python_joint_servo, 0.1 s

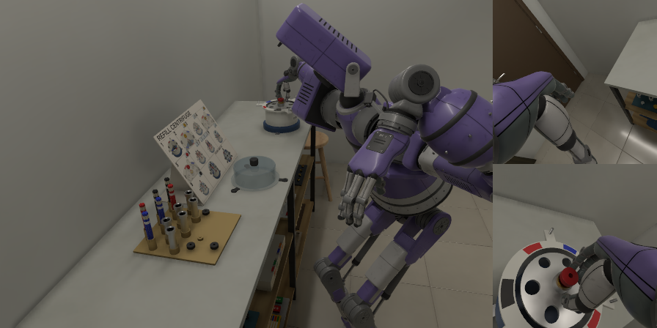R joints -32 50 109 58 57 -75 -8, -32 -821 154, 1 -1 -100, 27 -96 1, 40, tips 17 23 124, 25 80 126, 7 76 127, -10 40 66. L joints 136 97 -54 129 90 -108 49, 331 399 340, 0 0 -100, -92 -39 0, 96, tips 15 12 123, 21 -106 124, 4 -106 125, -13 -107 122. Torso joints 368. Base. Camera 696 894 731, -25 -86 -45, -95 31 -7
right.servo_j([-0.564, 0.867, 1.907, 1.020, 1.002, -1.307, -0.143])
right.gripper.move(0.040)
right.move_thumb(0.017, 0.023, 0.124)
right.move_index(0.025, 0.080, 0.126)
right.move_middle(0.007, 0.076, 0.127)
right.move_ring(-0.010, 0.040, 0.066)
left.servo_j([2.369, 1.697, -0.944, 2.249, 1.578, -1.888, 0.860])
left.gripper.move(0.096)
left.move_thumb(0.015, 0.012, 0.123)
left.move_index(0.021, -0.106, 0.124)
left.move_middle(0.004, -0.106, 0.125)
left.move_ring(-0.013, -0.107, 0.122)
torso.move(0.368)
base.move(0.000, 0.000, 0.000)

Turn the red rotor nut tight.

right.servo_j([-0.618, 1.009, 1.957, 0.744, 1.007, -1.237, -0.248])
right.gripper.move(0.035)
right.move_thumb(0.016, 0.022, 0.124)
right.move_index(0.023, 0.072, 0.125)
right.move_middle(0.006, 0.071, 0.125)
left.servo_j([2.367, 1.694, -0.946, 2.247, 1.575, -1.887, 0.861])
base.move(0.000, 0.000, -0.002)
